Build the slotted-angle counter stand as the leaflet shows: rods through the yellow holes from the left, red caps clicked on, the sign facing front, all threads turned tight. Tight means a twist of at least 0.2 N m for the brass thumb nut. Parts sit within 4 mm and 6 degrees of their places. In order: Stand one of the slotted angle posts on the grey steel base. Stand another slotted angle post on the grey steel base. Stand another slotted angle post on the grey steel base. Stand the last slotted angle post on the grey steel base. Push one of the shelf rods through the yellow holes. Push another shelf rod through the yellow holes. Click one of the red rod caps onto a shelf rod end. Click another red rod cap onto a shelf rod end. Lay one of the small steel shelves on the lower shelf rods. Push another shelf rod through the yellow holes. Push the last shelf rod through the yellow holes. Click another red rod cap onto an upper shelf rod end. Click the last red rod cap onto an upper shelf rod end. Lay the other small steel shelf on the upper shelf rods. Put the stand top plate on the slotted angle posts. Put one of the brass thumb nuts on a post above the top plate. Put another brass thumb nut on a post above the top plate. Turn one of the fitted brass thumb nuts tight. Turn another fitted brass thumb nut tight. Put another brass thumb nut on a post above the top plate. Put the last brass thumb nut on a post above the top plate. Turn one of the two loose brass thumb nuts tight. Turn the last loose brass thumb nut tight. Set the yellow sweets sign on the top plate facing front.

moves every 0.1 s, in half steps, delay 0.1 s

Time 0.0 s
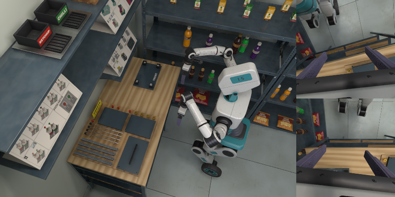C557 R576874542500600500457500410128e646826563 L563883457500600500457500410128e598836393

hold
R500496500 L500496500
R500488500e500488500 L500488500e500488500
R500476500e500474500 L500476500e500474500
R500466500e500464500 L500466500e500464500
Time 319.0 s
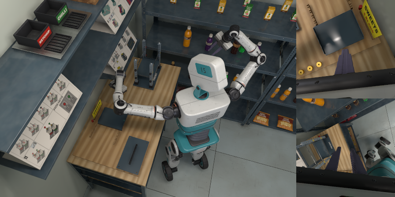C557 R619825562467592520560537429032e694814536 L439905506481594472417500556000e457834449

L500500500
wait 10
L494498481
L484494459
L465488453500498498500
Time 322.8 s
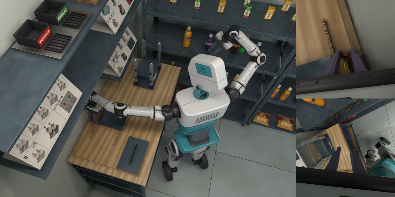C557 R619825562467592520560537429032e694814536 L389932475485594470411500546034e456847451

L500500500500500500466
hold
hold
hold
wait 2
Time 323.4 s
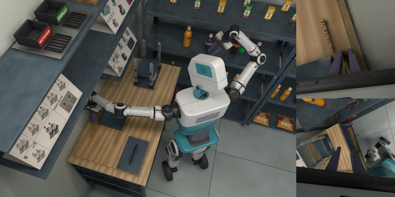C557 R619825562467592520560537429032e694814536 L389932475485594470411500546017e456847451

hold
hold
L500466500
L500430500
L502416496494500501500
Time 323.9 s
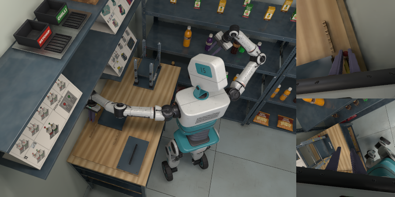C557 R619825562467592520560537429032e694814536 L389925475485594470411500546017e456845449

L505416493488502501500
L525422505488508499500
L546432521492512497500
L565446541497512494500
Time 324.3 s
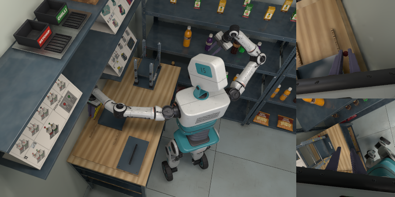C557 R619825562467592520560537429032e694814536 L394907477482592465414503551017e456840445

L578460556503510494500
L583466562505510493500
L585466561506510495500
L587466559508508495500
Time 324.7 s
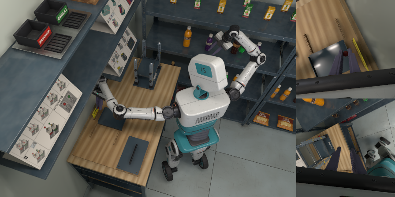C557 R619825562467592520560537429032e694814536 L412899490482594470419503558017e457839443

L588470555508506497500
L590474553506506499500
L594478550506506503500
L597486540507508509500
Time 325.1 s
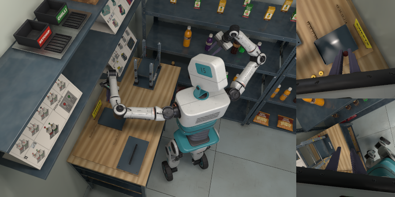C557 R619825562467592520560537429032e694814536 L431892501479595476422499562017e457837444

L600494530507510513500e502488500
L598512518507512513500
L596534512507512513500
L584558515505508506500
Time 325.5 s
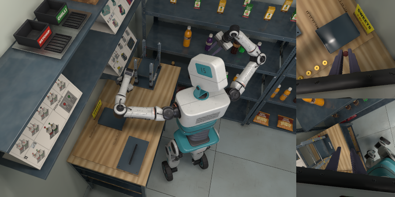C557 R619825562467592520560537429032e694814536 L453895506465592484429485569017e457836444

L571576521
L549590527497494490500
L532596533493486487500
L530596537490482483500
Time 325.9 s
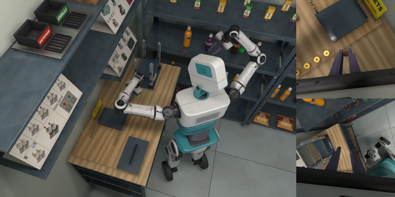C557 R619825562467592520560537429032e694814536 L464913512470593480425490566017e457838456

L532592535492482485500e512516571
L525574524497488488500e509514547
L513554511499494494500
L504542504
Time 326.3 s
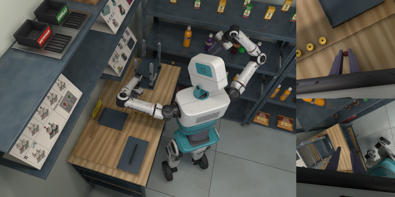C557 R619825562467592520560537429032e695814536 L469930517480594473419500559017e460841468

L502534502500500500516
L500520502500500500500
hold
hold
